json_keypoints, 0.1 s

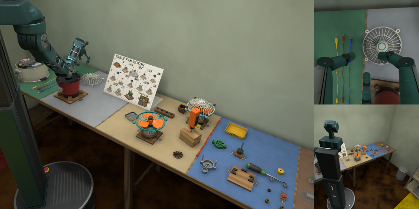R 274 577 970, 10 33 -94, 26 -92 -30, 57, tips 0 -37 152, 32 19 153, -32 18 153. Base. Camera 301 -1178 1747, 28 78 -56, 96 -28 7
{"arm": {"points": [262.2, 537.2, 1082.6, 263.6, 612.3, 981.4, 283.6, 541.2, 958.5], "thumb": [0.0, -36.9, 152.5], "index": [32.3, 18.6, 152.7], "middle": [-31.9, 18.4, 152.6]}, "base": [0.0, 0.0, 0.000]}

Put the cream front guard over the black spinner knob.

{"arm": {"points": [301.5, 549.3, 1081.2, 303.2, 612.8, 972.3, 318.9, 538.8, 956.8], "thumb": [0.0, -37.0, 152.7], "index": [32.4, 18.5, 152.7], "middle": [-32.1, 18.3, 152.5]}}
